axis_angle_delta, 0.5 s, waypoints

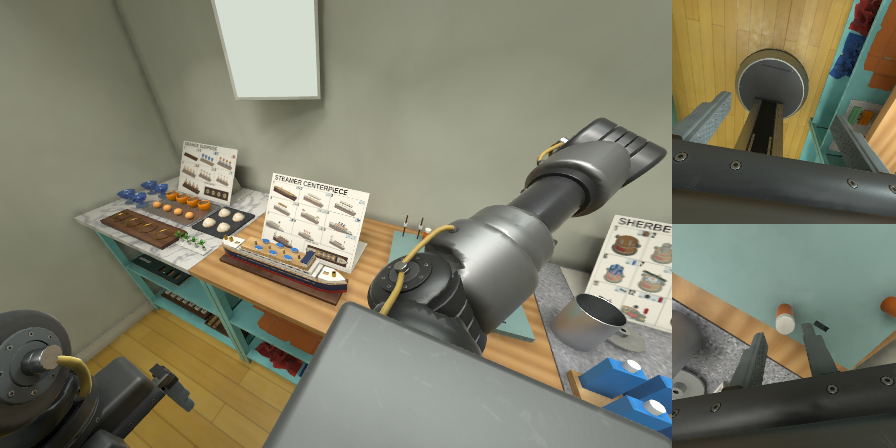R -186 -803 111, 0 0 -100, 81 -59 0, 39. L 316 -20 268, 0 0 -100, 0 -100 0, 110. Base. Head -63 35. Camera 90 -78 631, 37 -73 -58, -89 -45 0

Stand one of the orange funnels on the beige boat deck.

right position: 0.1 -0.1 -4.8; rotation: -0.41 0.90 0.10 0.4
left position: 0.0 0.0 0.0
base: 0.0 0.0 0.0
